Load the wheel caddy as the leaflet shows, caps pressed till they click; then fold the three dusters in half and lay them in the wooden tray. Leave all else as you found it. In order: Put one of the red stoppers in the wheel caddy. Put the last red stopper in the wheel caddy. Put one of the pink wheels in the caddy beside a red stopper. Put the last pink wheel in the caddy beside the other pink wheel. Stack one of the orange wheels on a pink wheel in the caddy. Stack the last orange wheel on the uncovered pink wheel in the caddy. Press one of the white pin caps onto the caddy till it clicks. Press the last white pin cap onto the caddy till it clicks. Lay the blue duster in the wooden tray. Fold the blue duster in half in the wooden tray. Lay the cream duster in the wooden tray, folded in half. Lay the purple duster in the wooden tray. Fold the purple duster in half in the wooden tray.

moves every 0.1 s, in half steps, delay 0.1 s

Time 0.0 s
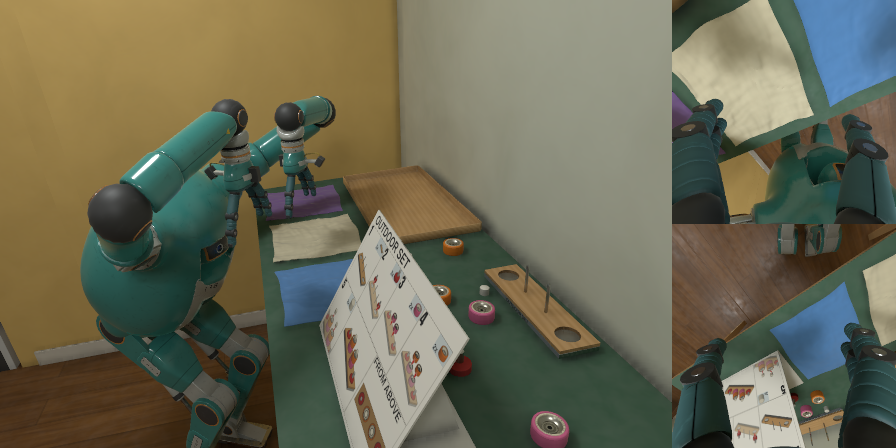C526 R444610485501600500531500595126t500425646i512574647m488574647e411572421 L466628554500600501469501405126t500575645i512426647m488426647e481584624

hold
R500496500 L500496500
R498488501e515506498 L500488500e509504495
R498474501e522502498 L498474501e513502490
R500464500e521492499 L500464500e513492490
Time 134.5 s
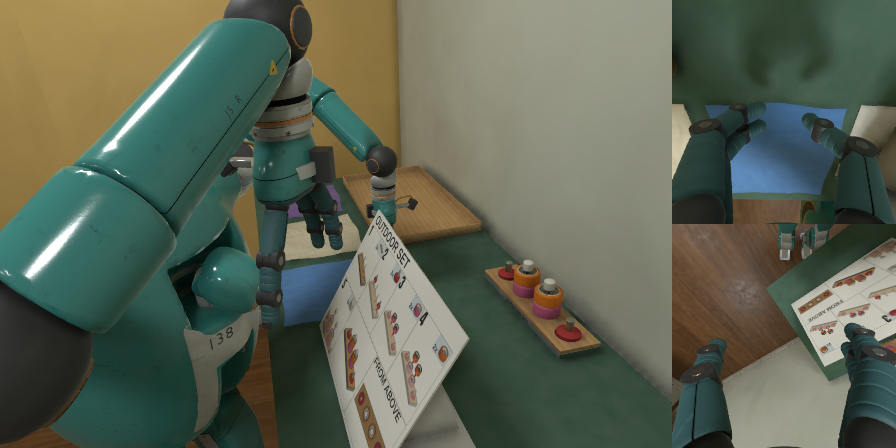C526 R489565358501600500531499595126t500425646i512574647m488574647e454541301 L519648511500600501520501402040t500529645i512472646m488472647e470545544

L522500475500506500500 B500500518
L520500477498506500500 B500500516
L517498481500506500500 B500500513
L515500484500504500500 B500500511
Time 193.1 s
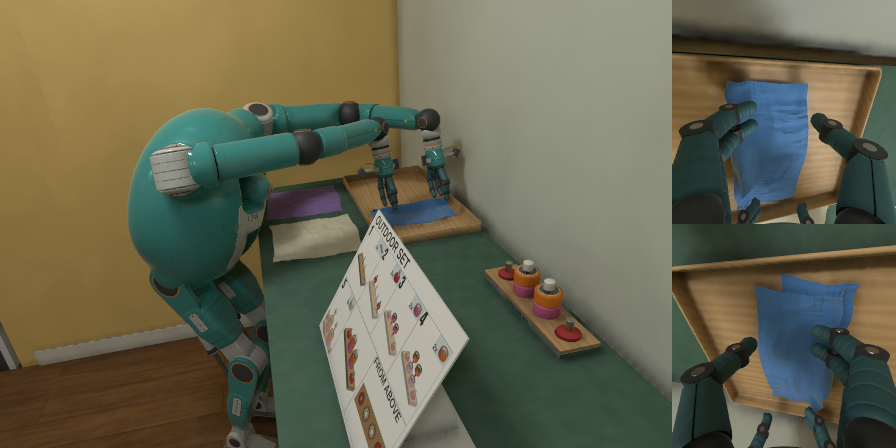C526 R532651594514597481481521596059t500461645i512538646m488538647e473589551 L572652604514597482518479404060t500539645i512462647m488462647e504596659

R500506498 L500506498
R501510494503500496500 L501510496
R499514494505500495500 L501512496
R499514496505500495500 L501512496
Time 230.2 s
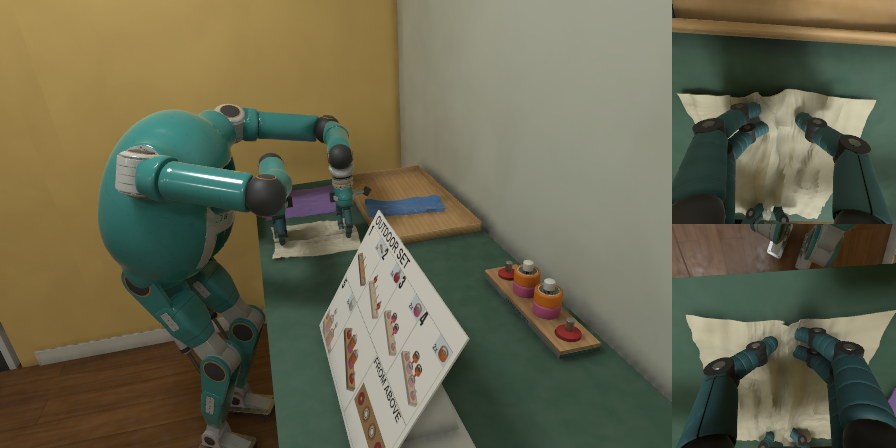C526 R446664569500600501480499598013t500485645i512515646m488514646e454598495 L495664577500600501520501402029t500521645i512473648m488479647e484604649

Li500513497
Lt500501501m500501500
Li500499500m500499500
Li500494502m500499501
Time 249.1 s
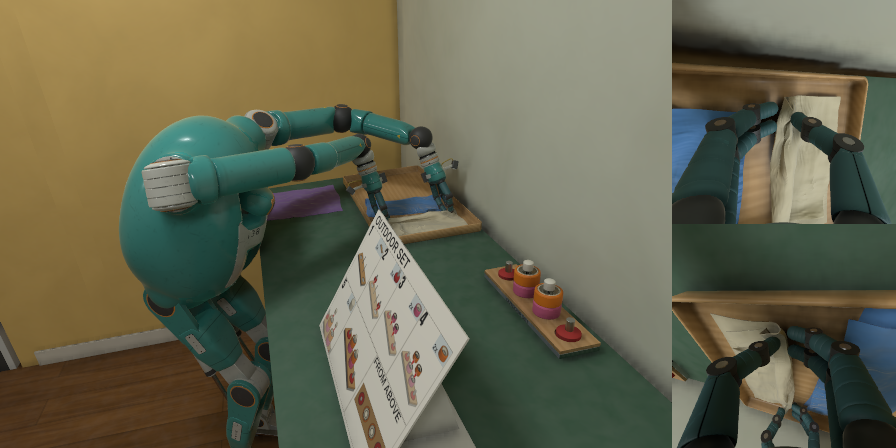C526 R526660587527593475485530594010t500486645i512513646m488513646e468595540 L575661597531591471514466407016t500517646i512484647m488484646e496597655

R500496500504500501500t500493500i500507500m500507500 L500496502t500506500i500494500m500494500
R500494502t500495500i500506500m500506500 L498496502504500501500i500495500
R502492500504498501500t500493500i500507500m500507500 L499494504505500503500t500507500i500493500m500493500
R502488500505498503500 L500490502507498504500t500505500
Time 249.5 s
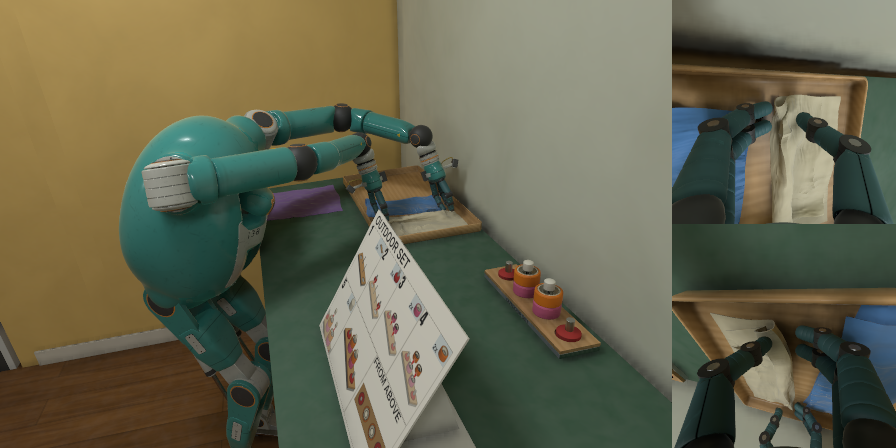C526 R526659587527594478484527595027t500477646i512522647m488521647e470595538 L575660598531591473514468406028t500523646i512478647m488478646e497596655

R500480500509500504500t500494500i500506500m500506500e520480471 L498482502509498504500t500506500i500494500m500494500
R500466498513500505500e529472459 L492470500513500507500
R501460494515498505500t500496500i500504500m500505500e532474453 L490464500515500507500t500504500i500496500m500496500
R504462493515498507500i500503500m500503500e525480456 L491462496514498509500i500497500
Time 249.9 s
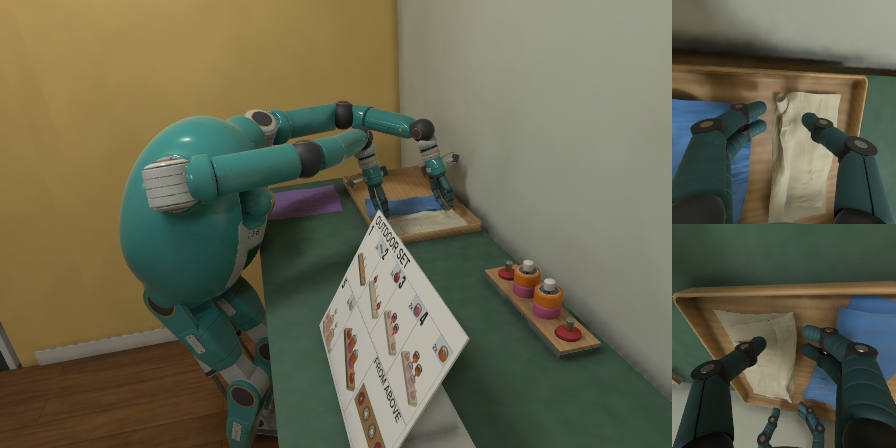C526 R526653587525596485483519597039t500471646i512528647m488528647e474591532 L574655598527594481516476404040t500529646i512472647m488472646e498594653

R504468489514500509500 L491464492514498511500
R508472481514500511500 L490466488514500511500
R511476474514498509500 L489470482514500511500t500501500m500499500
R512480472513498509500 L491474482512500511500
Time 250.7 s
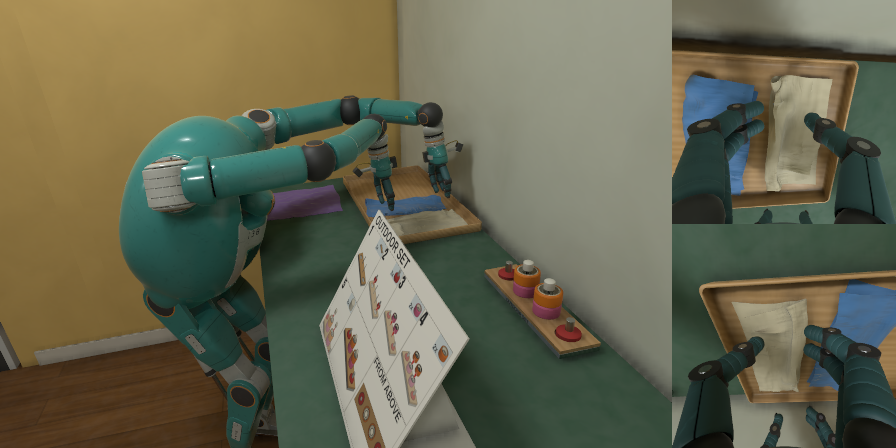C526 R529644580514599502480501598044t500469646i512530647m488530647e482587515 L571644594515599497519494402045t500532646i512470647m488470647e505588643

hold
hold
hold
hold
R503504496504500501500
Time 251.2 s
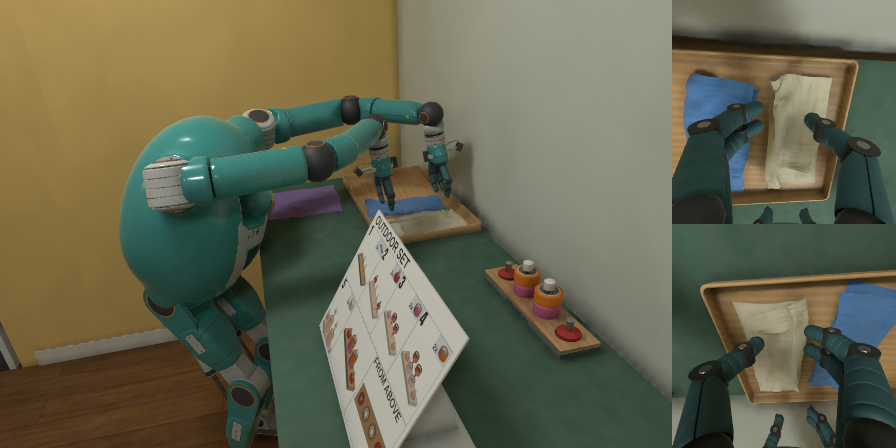C526 R529644580514599502480500598044t500469646i512530647m488530647e483587514 L571644594514599497519494402045t500532646i512470647m488470647e505588643

R506508491505500503500
R507516485509498506500
R509520484513498507500
R509522484515500507500
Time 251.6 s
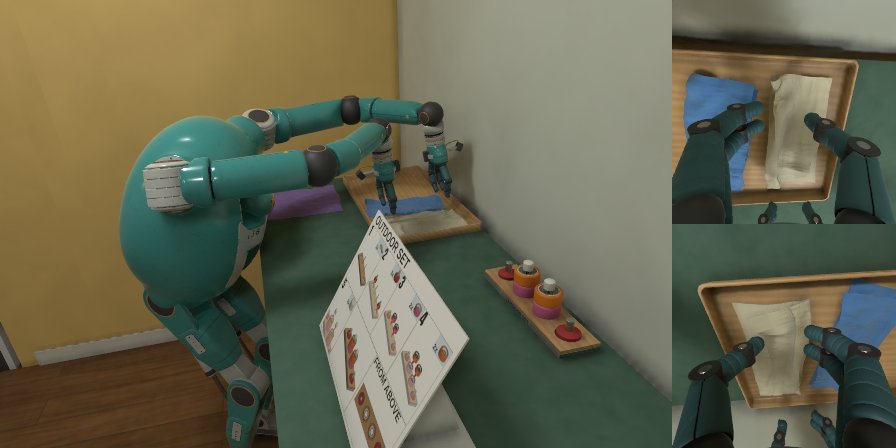C526 R530646577511599508480495598044t500469646i512530647m488530647e483589511 L571644594514599497519494402045t500532646i512470647m488470646e505588643

R507522485515500507500
R507524487515498507500
R506526489515498507500
R506526493511500506500
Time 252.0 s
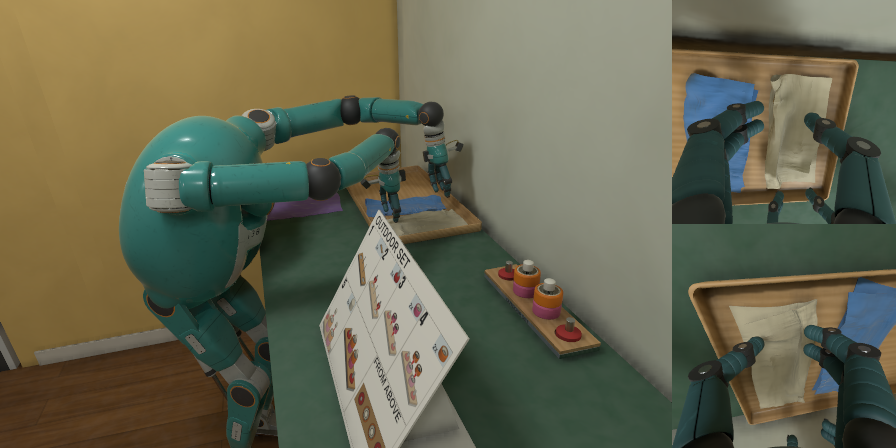C526 R531650575506598517480484597044t500469646i512530647m488530647e485595504 L571644594514599497519494402045t500532646i512470647m488470646e505588643

R503526496507500504500
R502522500
R500520500
R500516500
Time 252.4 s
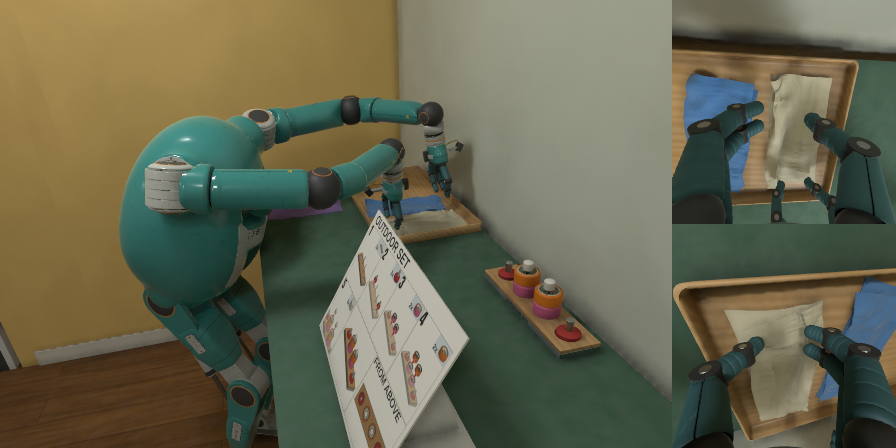C526 R532656574503597523480478595044t500469646i512530647m488530647e484599501 L571644594514599497519494402045t500532646i512470647m488470646e505588643

R500512498
hold
hold
hold
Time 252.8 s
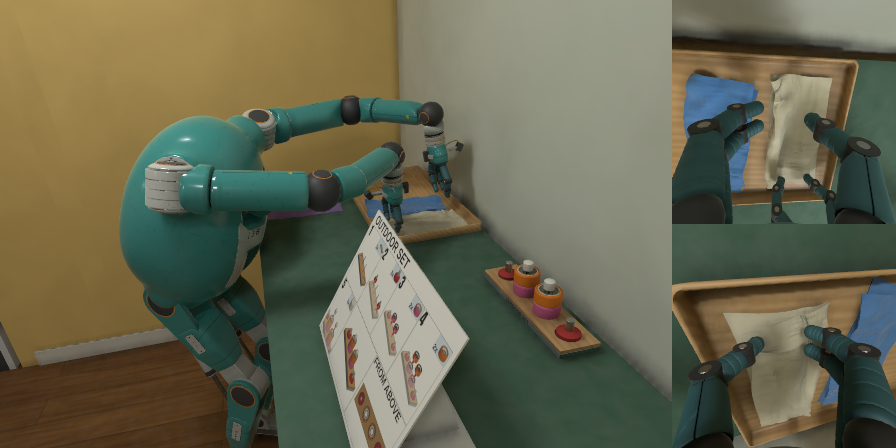C526 R532658574503597523480478595044t500469646i512530647m488530647e484601501 L571644594514599497519494402045t500532646i512470647m488470647e505588643

R500502500
R500504500
R500508500
R500508502
R500506500
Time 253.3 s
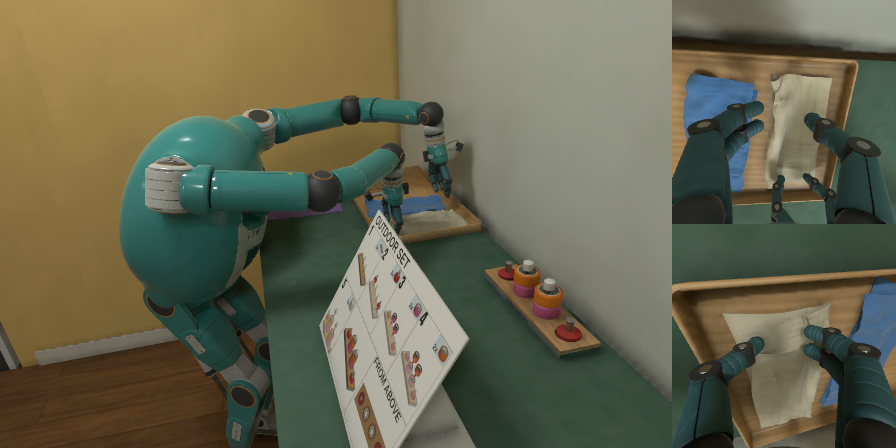C526 R532659574503597523480478595044t500469646i512530647m488530647e484601501 L571644594514599497519494402045t500532646i512470647m488470646e505588643

R498502500
R495502497
R491500494e502496488
R491500492e503494486
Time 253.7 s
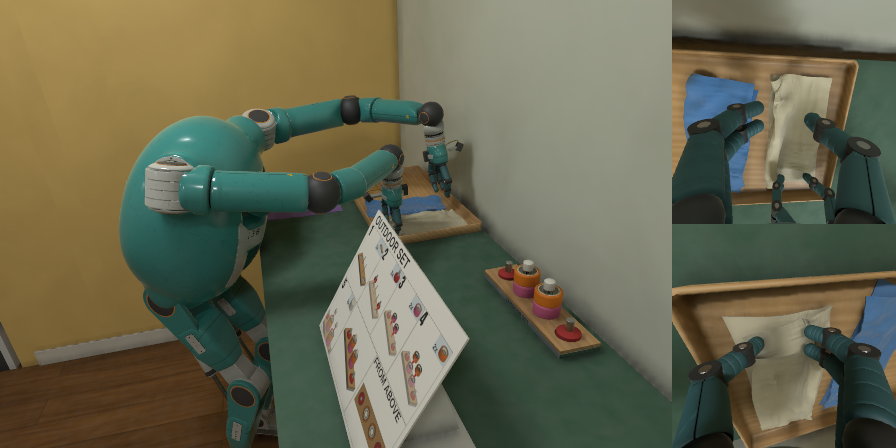C526 R531660574503597523480478595044t500469646i512530647m488530647e484602501 L571644594514599497519494402045t500532646i512470647m488470646e505588643

R493500493t500499500
R493502496
R495500497
hold
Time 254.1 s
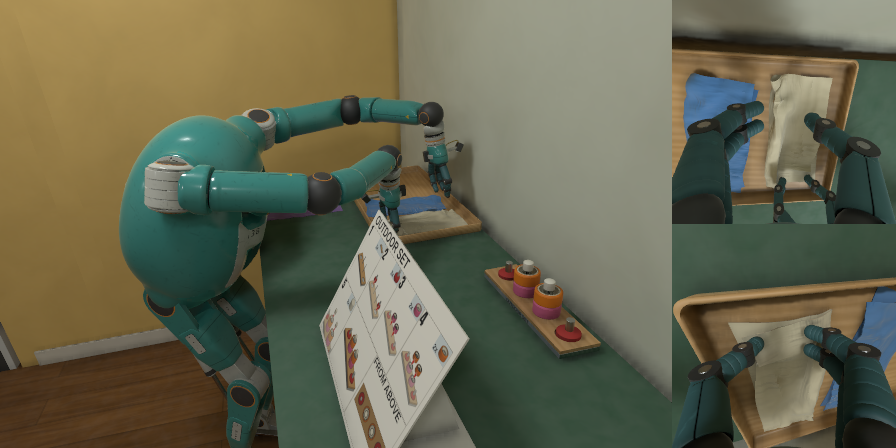C526 R530660573503597523480478595044t500469646i512530647m488530647e484601498 L571644594514599497519494402045t500532646i512470647m488470647e505588643

hold
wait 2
R498500500
R495500497
R493500494
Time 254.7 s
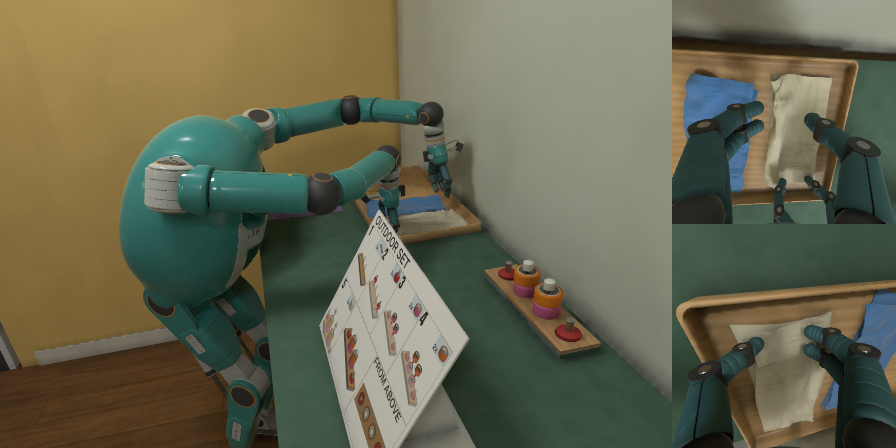C526 R529660572503597523480478595044t500468646i512530647m488530647e484601498 L571644594514599497519494402045t500532646i512470647m488470647e505588643

R493500496
R493500496
R493500496
R493500496
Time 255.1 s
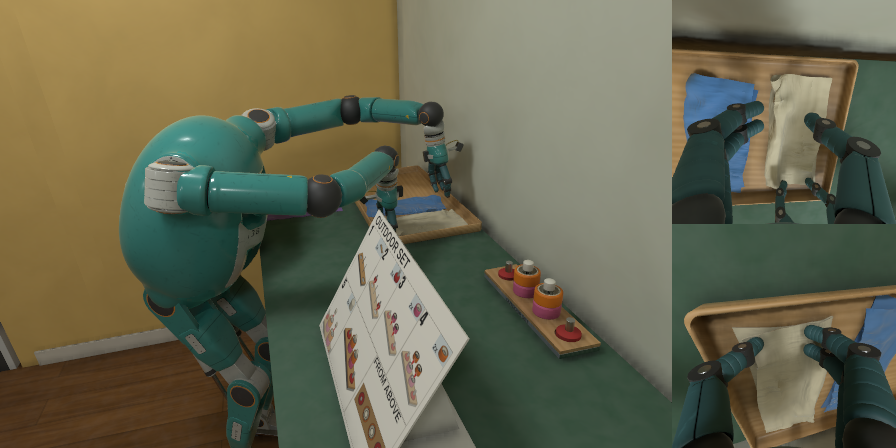C526 R528660571503597523480478595044t500468646i512530647m488530647e485602496 L571644594514599497519494402045t500532646i512470647m488470647e505588643

R495500497
R495500497
R496500497
R496500497
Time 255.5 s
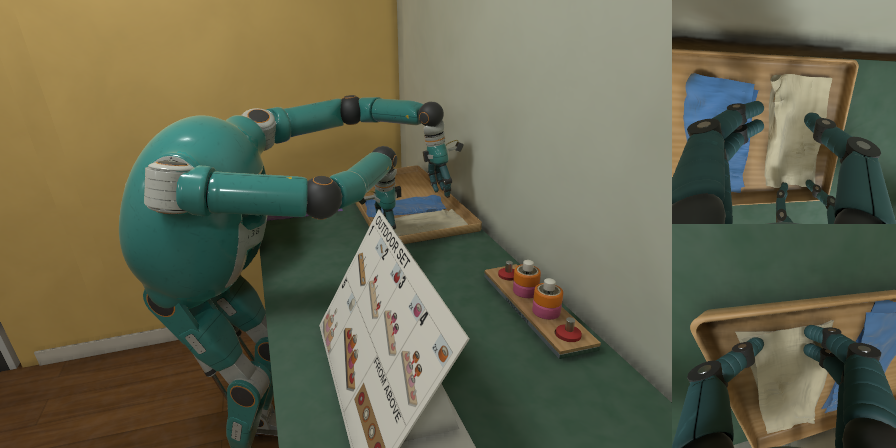C526 R526660571503597523480478595044t500468646i512530647m488530647e485602494 L571644594514599497519494402045t500532646i512470647m488470647e505588643

R498500500
hold
hold
hold
R500488500 L496492497i500499500
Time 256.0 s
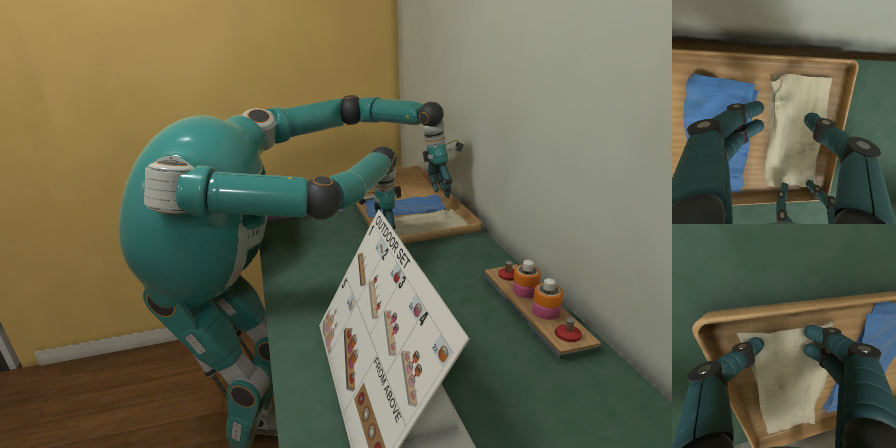C526 R526660570503597523480478595044t500468646i512530647m488530647e485602493 L571644594514599497519494402045t500532646i512470647m488470646e505588643

R498472500t500499500i500501500m500501500 L491482494502500502500t500502500i500498500m500498500
R494450499496500501500 L474474487503500505500
R488436498490500500500i500502500m500502500 L458474477503500507500i500498500
R478434496486500499500t500499500 L451476472501500506500
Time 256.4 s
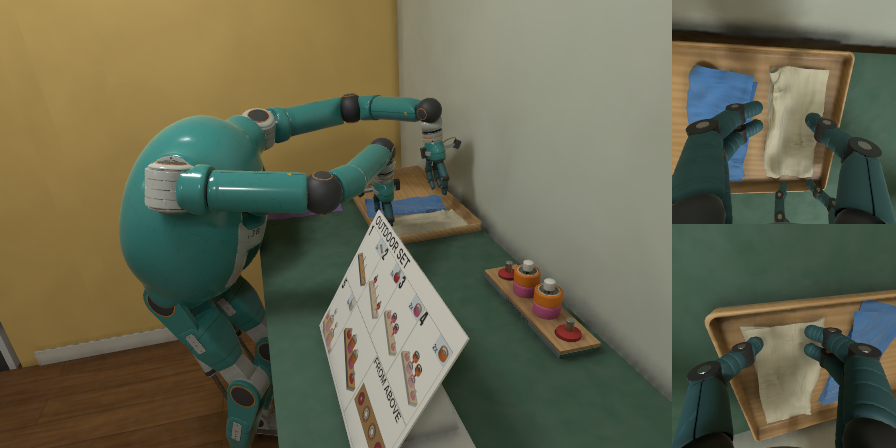C526 R525652570503598521480480596046t500468646i512531647m488531647e485599493 L567640591512599498519496402048t500533646i512469647m488468646e505586642

R469440492485500501500t500499500m500502500 L451480470501498506500t500501500m500499500
R462452488487500502500i500501500 L452484468503500505500i500499500
R456462485492500500500t500498500i500501500e503468484 L454486466503500505500t500501500i500499500m500499500
R447468481494500501500t500499500m500501500 L452488464501500504500t500501500m500499500
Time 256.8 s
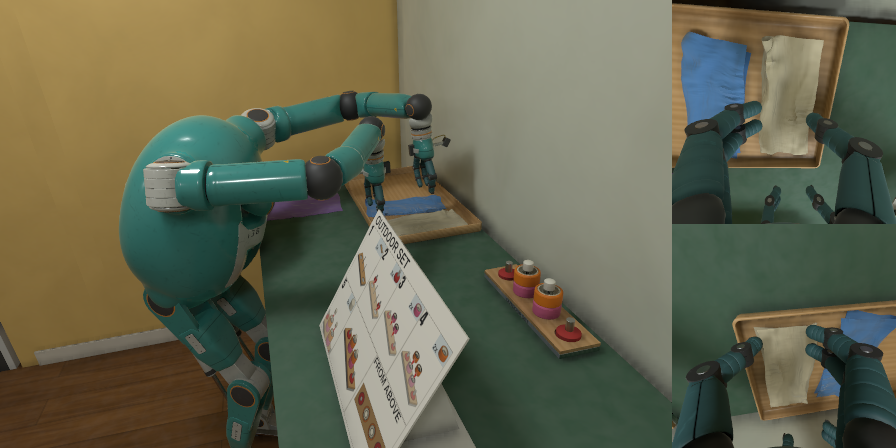C526 R518641568503599512480489597048t500467646i512532647m488532647e486590494 L556636585509600500519498402049t500534646i512468647m488468646e505584643

R440472475493500503500t500498500i500502500m500501500 L452490464501500504500t500501500i500499500m500499500
R434476472491500502500t500499500 L450494463501500504500i500499500m500499500e507490487
R432480472491500502500m500501500 L450496465501500504500
R434488474493500503500m500501500 L452498468501500504500
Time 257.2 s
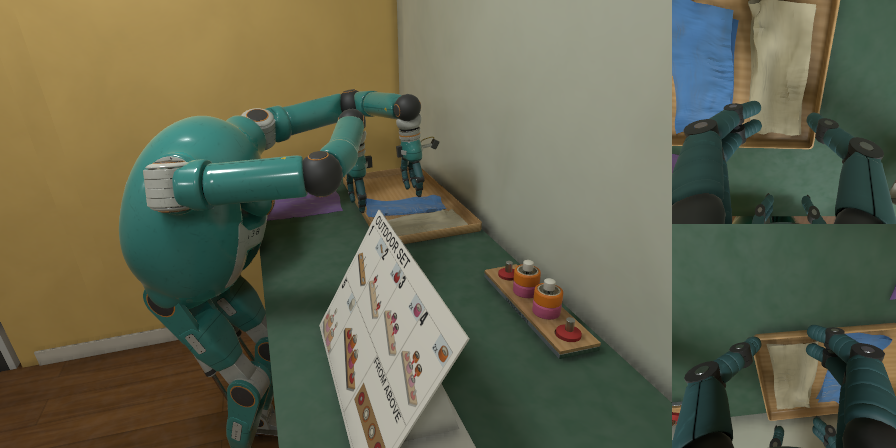C526 R505635563503600506480494598050t500466646i512533647m488533647e486586487 L546634577506600501520500402051t500534646i512467647m488467646e506583641

R434494474495500503500 L451500470501500504500
R435498477 L450502467501500506500
R437500477498500502500 L449502469
R435500477497500504500 L449502469499500504500
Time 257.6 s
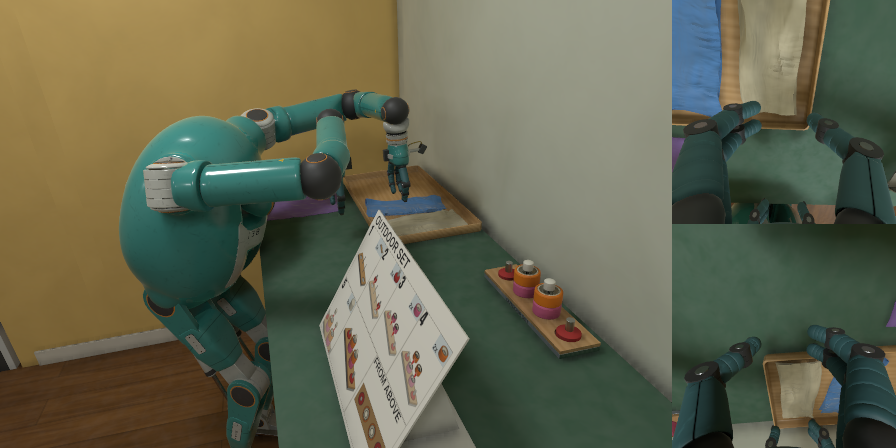C526 R490634557502600504480497598051t500466646i512534647m488534647e486585482 L535634570503600502520501402051t500535646i512467647m488467646e507583638

R435500479497500504500e497494485 L449502471501500504500
R442500482498500502500 L454504474501500504500
R452500484 L462504478
R464502486498500502500 L473506484
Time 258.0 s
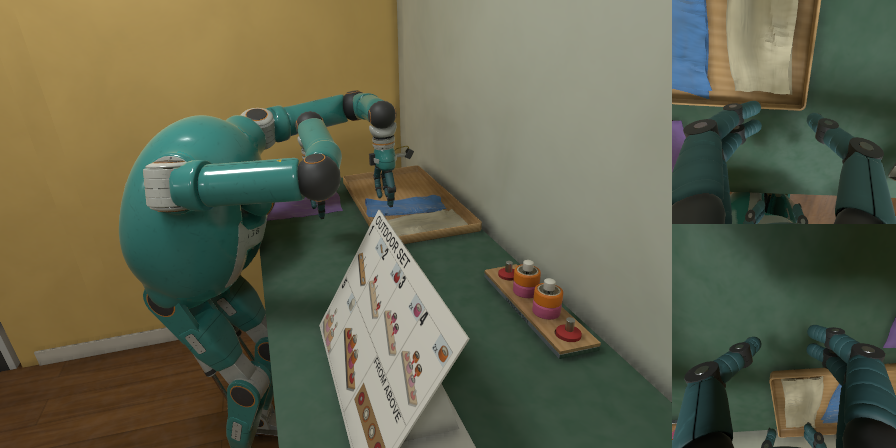C526 R477634553501600502480498598051t500465646i512534647m488534647e485584478 L525634564501600502520502402051t500535646i512467647m488467646e509583635

R475500491 L484502491500500502500
L491502496
R496500499
hold
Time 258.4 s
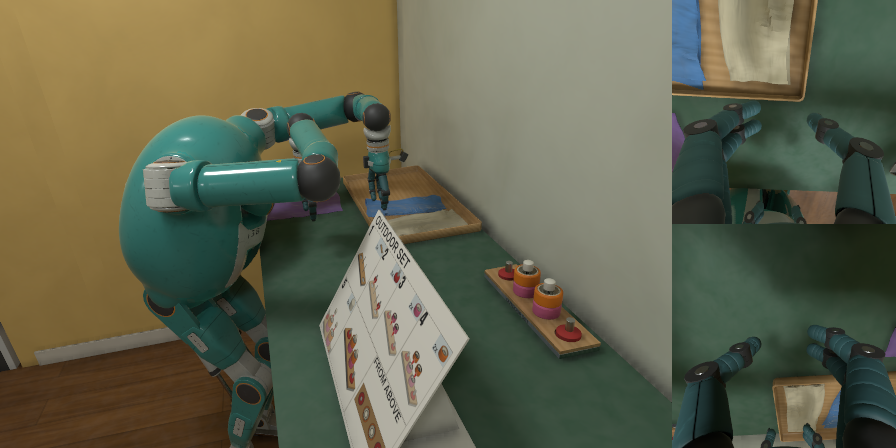C526 R473634551500600501480499598051t500465646i512534647m488534647e485584477 L521635562500600502520502402051t500535646i512467647m488467646e509584634

hold
B499501500
B497504500
R500500502 B492510500
B487516500
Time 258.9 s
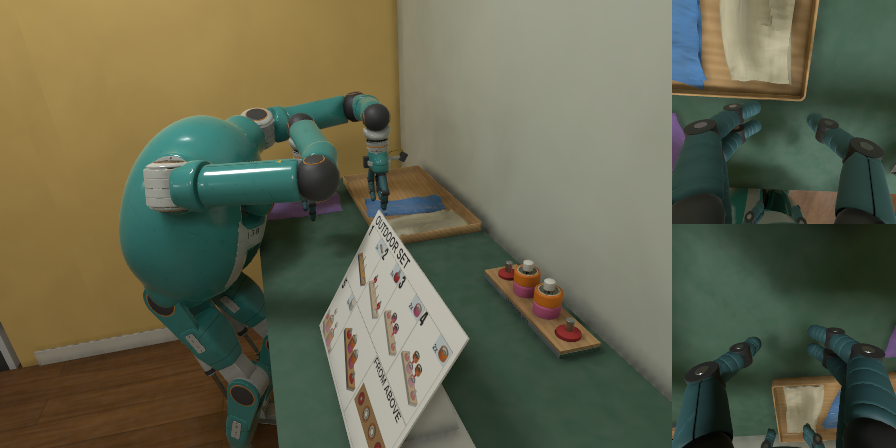C526 R473634552500600501480499598051t500465646i512534647m488534647e485584478 L521635563500600502520502402051t500535646i512467647m488467646e509584634

B482523500
B478528500
B474532500
B473534500
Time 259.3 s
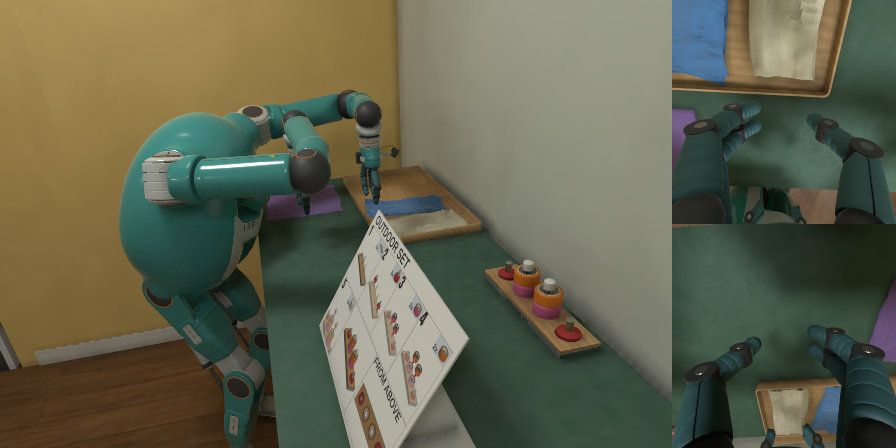C526 R467634564500600501480499598051t500465646i512534647m488534647e480584489 L515635575500600502520502402051t500535646i512467647m488467646e504584645

B473534500
B474533500
B476530500
B479526500
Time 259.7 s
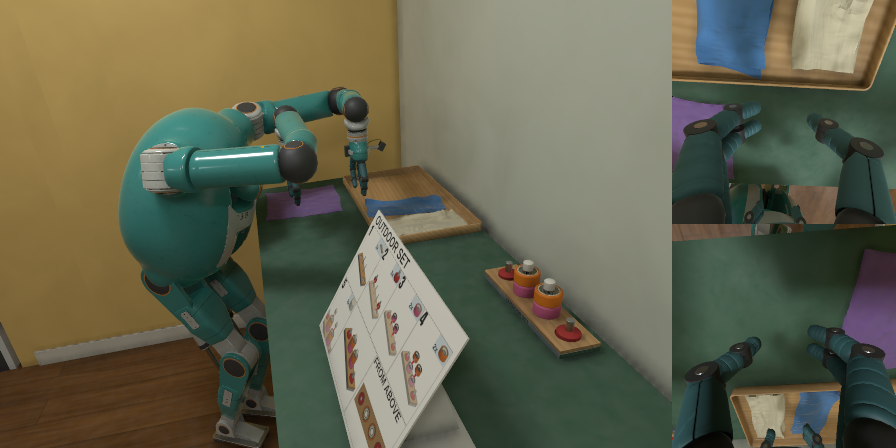C526 R459634582500600501480499598051t500465646i512534647m488534647e472584506 L508635593500600502520502402051t500535646i512467647m488467646e496584662

B483521500
B488515500
B494508500
hold
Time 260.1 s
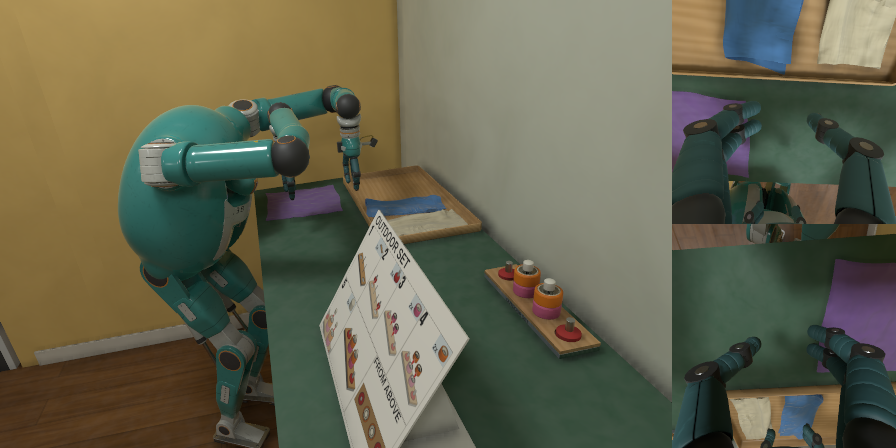C526 R455634592500600501480499598051t500465646i512534647m488534647e467584517 L503635603500600501520501402051t500535646i512467647m488467646e491584673

B500500500
B499501500
B498502500
B497503500
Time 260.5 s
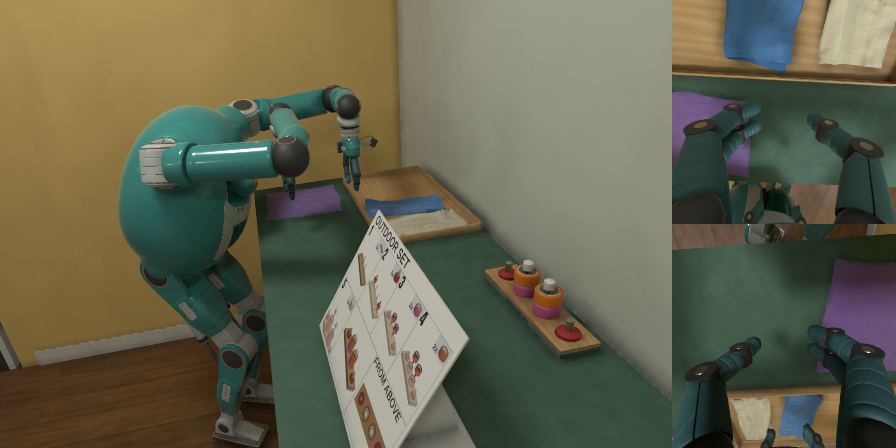C526 R455634591500600501480499598051t500465646i512534647m488534647e467584518 L503635602500600502520502402051t500535646i512467647m488467646e491584674

B497504500
B497505500
B496505500
B495505500
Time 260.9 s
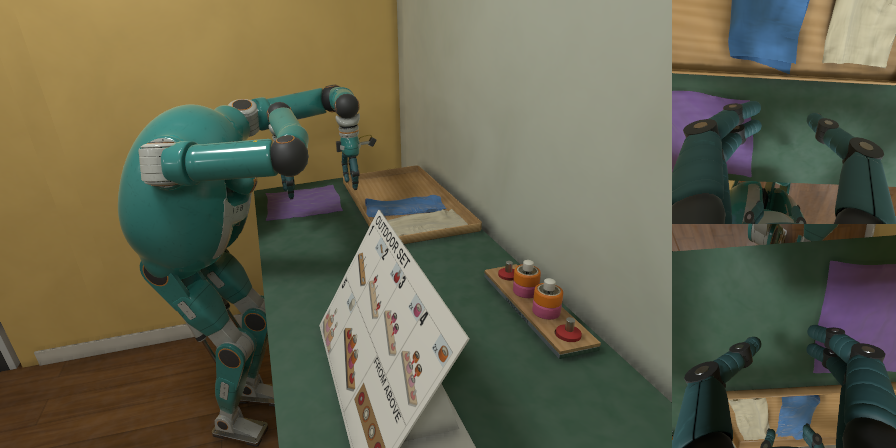C526 R454634593500600501480499598051t500465646i512534647m488534647e466584520 L502635604500600502520502402051t500535646i512467647m488467646e490584676

B495506500
B495507500
B495507500
B494507500
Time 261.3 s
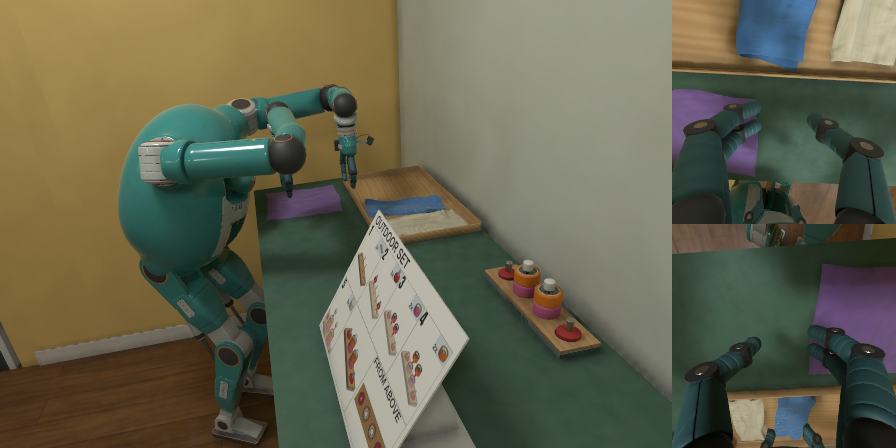C526 R452634597500600501480499598051t500465646i512534647m488534647e465584523 L501635608500600502520502402051t500535646i512467647m488467646e489584679

B494508500
B493508500
B493508500
B493508500
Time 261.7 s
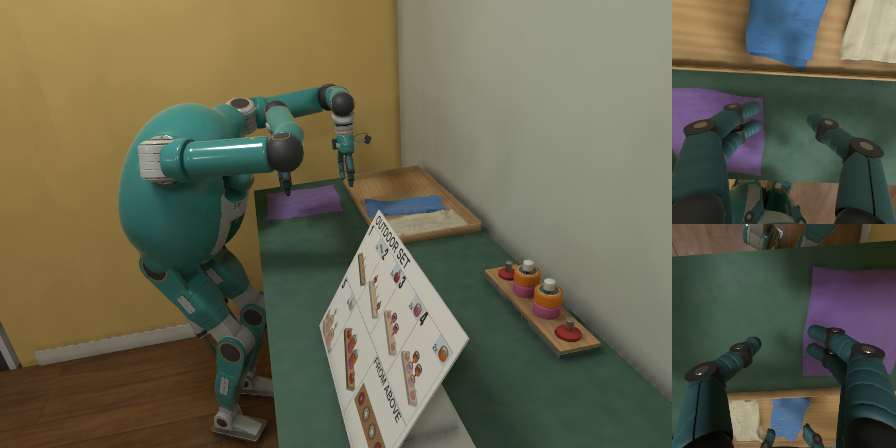C526 R451634601500600501480499598051t500465646i512534647m488534647e463584526 L499635612500600502520502402051t500535646i512467647m488467646e487584683

B494509500
B493509500
B493509500
B493508500
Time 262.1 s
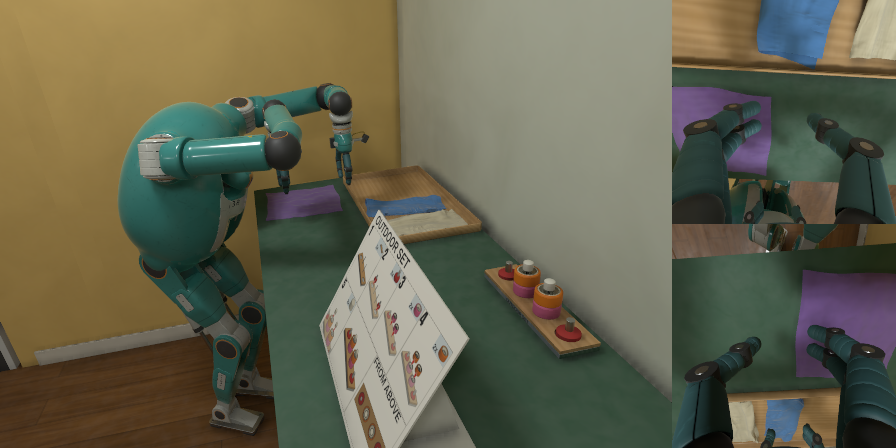C526 R449634605500600501480499598051t500465646i512534647m488534647e461584531 L497635616500600502520502402051t500535646i512467647m488467646e485584687

B494508500
B494508500
B494508500
B494507500
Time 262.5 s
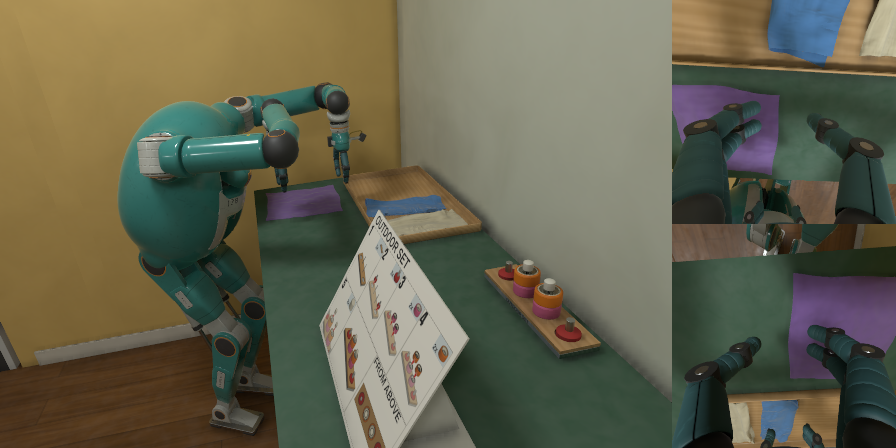C526 R447634609500600501480499598051t500465646i512534647m488534647e459584535 L495635620500600502520502402051t500535646i512467647m488467646e483584691

B494507500
B495506500
B495506500
B496505500
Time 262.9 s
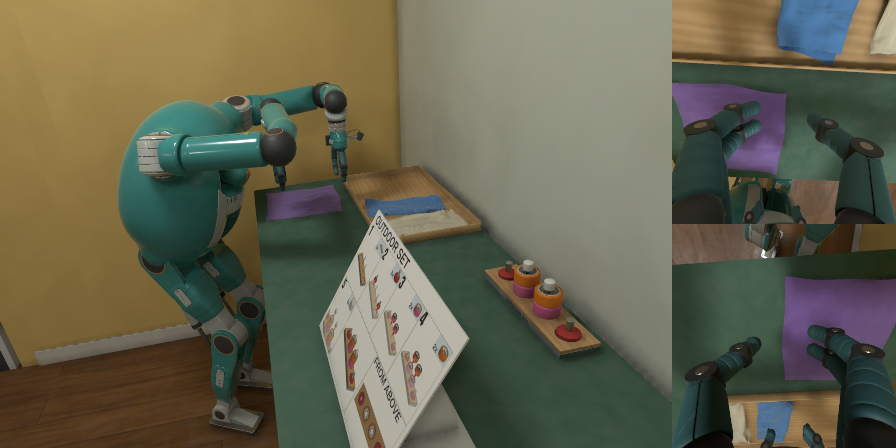C526 R445634613500600501480499598051t500465646i512534647m488534647e458584538 L494635623500600502520502402051t500535646i512467647m488467646e482584695

B496505500
B497504500
B497504500
hold
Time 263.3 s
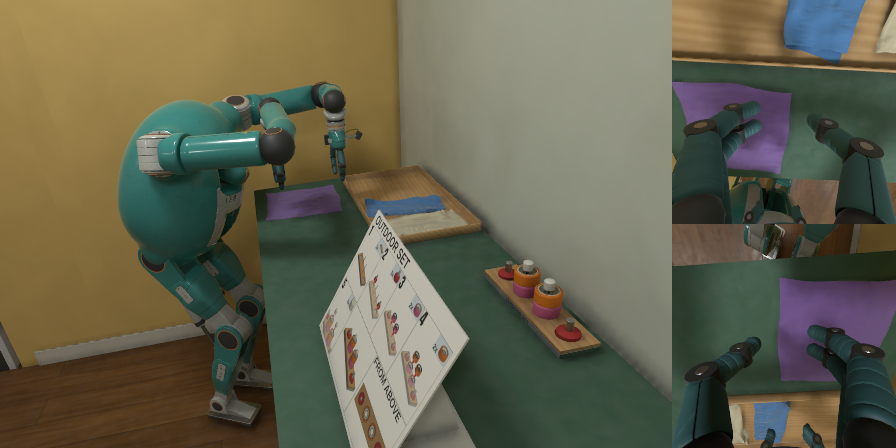C526 R444634615500600501480499598051t500465646i512534647m488534647e457584541 L493635626500600502520502402051t500535646i512467647m488467646e481584697

B498502500
hold
hold
hold
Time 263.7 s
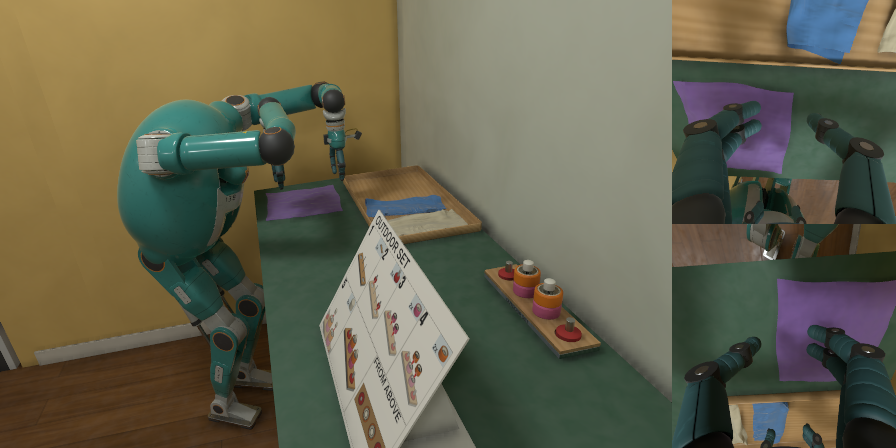C526 R444634616500600501480499598051t500465646i512534647m488534647e456584542 L492635627500600502520502402051t500535646i512467647m488467646e480584698

hold
hold
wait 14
R496500509 L496500509
R490502520 L489502522
